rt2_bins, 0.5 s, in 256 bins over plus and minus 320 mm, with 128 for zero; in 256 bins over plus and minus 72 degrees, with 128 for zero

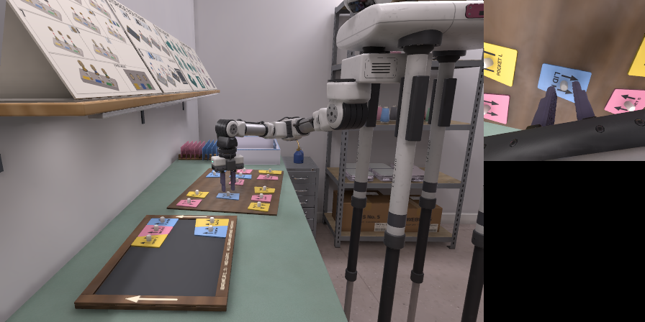R 637 -75 42, -1 -1 -100, -92 -39 1, 26. Base. Camera 553 1024 410, 3 -97 -23, -100 -3 -1

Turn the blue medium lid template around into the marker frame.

0 128 128 121 128 128 128 196 128 128 128
